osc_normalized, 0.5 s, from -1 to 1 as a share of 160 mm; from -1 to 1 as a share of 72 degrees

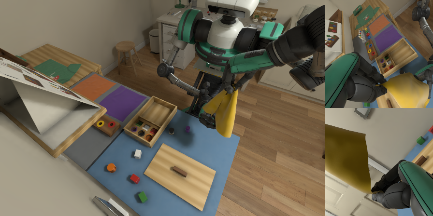R 470 164 957, 40 91 11, 92 -40 2, 0, tips 14 42 125, 21 52 126, 4 51 126, -13 47 122, -28 48 110. L 515 156 1220, 0 -1 -100, 0 100 -1, 0, tips 16 -38 125, 22 -51 126, 3 -47 126, -12 -47 122, -27 -49 109. Base. Camera 919 162 1534, -53 -36 -77, -53 85 -3

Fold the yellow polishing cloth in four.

[0.021, -0.110, 0.060, -0.011, 0.003, 0.333, 1.00, 0.000, 0.000, 0.000, 0.000, 0.000, 0.000, 0.000, 0.000, 0.000, 0.000, 0.000, 0.000, 0.000, 0.000, 0.000, 0.015, 0.234, -0.081, 0.000, 0.000, 0.000, 1.00, 0.000, 0.000, 0.000, 0.000, 0.000, 0.000, 0.000, 0.000, 0.000, 0.000, 0.000, 0.000, 0.000, 0.000, 0.000, 0.000, 0.000, 0.000]
